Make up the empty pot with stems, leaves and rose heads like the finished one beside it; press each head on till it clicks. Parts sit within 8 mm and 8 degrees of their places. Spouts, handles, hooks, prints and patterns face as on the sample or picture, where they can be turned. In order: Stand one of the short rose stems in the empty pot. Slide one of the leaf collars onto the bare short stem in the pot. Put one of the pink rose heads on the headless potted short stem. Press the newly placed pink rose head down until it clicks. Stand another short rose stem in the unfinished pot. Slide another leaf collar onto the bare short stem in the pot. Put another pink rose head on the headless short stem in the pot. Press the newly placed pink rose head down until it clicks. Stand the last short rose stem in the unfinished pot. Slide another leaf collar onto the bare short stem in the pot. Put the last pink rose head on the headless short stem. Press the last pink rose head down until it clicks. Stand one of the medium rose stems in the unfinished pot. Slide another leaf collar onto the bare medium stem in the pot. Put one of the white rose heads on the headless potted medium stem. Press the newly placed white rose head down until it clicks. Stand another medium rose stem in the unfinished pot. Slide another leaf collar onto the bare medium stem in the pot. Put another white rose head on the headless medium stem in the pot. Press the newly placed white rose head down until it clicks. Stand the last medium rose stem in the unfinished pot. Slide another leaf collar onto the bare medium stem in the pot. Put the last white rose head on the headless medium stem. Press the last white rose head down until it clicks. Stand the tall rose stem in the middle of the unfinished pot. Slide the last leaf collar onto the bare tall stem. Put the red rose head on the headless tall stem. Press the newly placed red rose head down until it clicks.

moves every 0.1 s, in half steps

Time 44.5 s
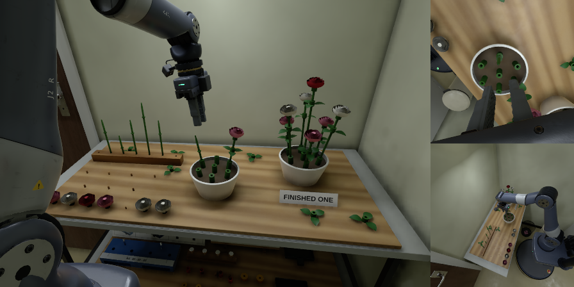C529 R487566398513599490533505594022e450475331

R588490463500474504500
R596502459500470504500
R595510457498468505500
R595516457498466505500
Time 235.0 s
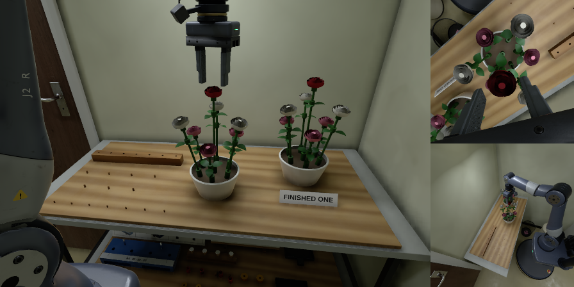C529 R496538390498600500413498549049e452470319

hold
R499500498
hold
hold
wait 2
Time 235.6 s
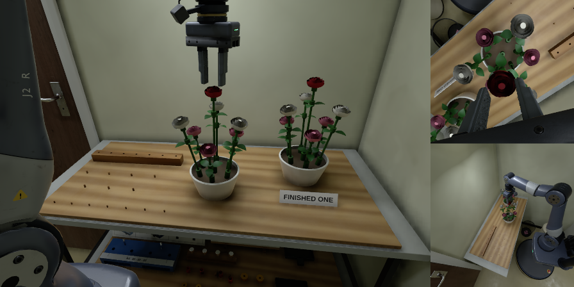C529 R496538390498600500413498549031e452470319

hold
hold
hold
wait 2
R500502500
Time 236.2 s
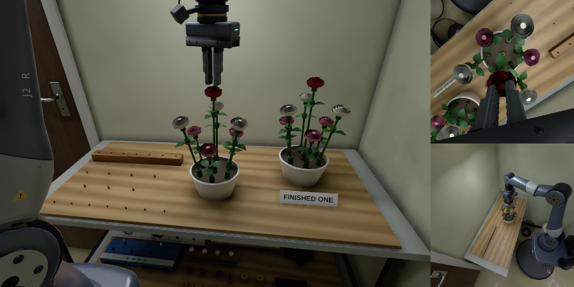C529 R496538390498600500413498549012e452470319

R500506500
R499510498
R499512498
R499512498
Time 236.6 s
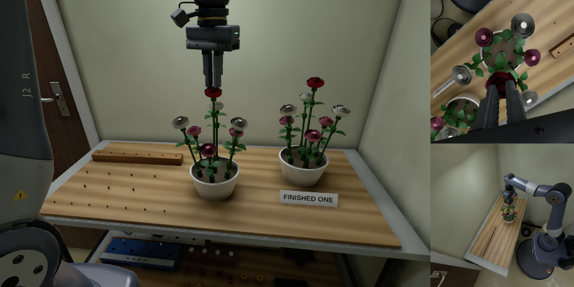C529 R496540390498600500413498549012e452470319

R499514498
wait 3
R500510500
R500506500
R502504499
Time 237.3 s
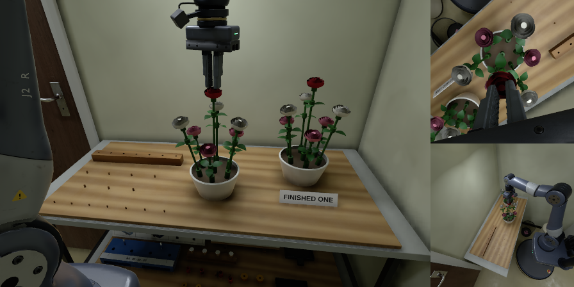C529 R496540390498600500413498549012e452470319

R502502499
R499500498
R499494498
R500480496
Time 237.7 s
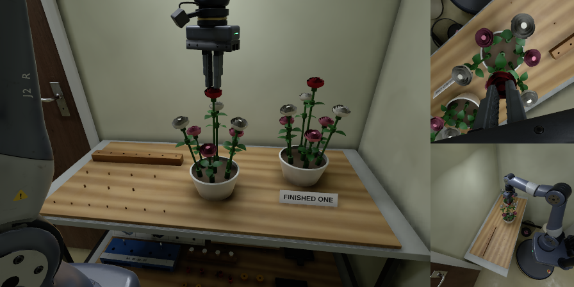C529 R496540390497600500413498549012e452470319

R500462489
R495450465
R492446438501500497540
R488454414501500497540
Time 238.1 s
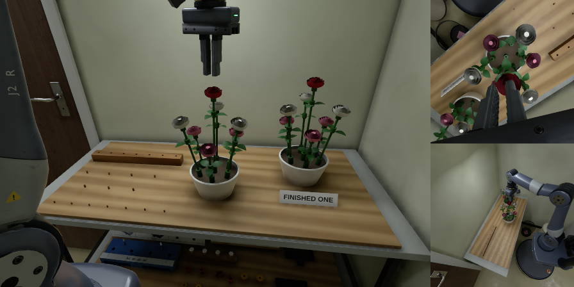C529 R495530383498600500413498549016e449468312

R484470402499500498540
R485484397499500498540
R485490399499500498536
R487498407
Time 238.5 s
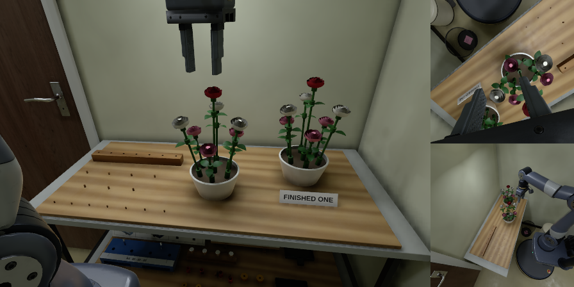C529 R492525362500600501413500549052e438464295

R488506420
R493510444
R496508467
R498504486
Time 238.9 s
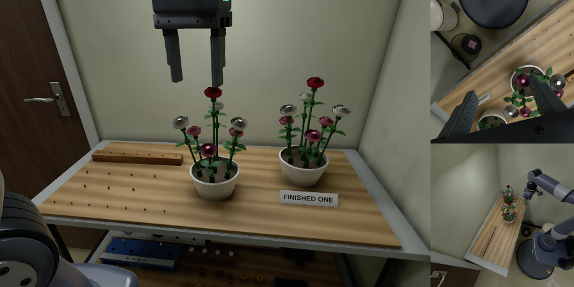C529 R490527349500600500413500549070e431464287

hold
R500500500
hold
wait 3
R503500501
